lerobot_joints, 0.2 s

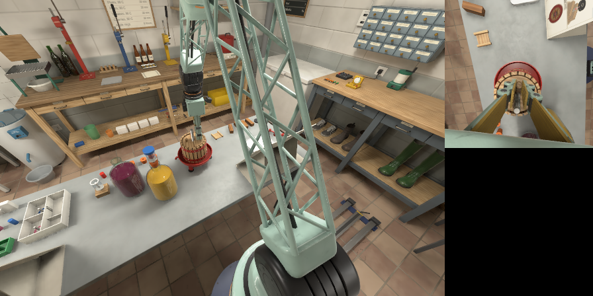R joints 7 36 109 0 35 99, 752 -84 985, 0 0 -100, -96 26 0, 16. Torso joints 155. Camera 51 169 1588, 62 -36 -70, -50 -86 0
{"j1.pos": 6.6, "j2.pos": 36.1, "j3.pos": 108.8, "j4.pos": -0.2, "j5.pos": 35.0, "j6.pos": 98.7, "grip.pos": 9, "t1.pos": 155.0}

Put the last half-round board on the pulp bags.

{"j1.pos": 6.6, "j2.pos": 36.3, "j3.pos": 109.1, "j4.pos": -0.2, "j5.pos": 34.3, "j6.pos": 98.9, "grip.pos": 0, "t1.pos": 155.0}
